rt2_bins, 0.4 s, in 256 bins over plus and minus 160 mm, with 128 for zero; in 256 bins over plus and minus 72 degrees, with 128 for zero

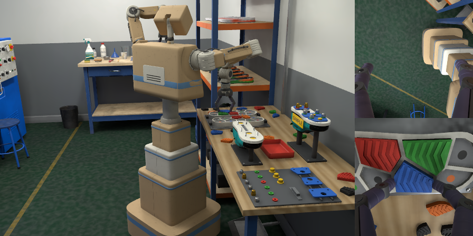R 300 -184 51, 2 2 -100, -72 70 1, 56, tips 0 -37 146, 0 36 146. L 286 373 384, 0 0 -100, 0 -100 0, 126, tips 0 75 146, 0 -74 147. Base. Camera -1323 -1494 649, 65 70 -30, 73 -68 -2

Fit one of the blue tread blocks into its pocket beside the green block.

0 128 128 128 128 128 128 126 128 119 129 128 140 129 128 128 128 128 128 128 0 128 128 128 128 128 128 128 128 128
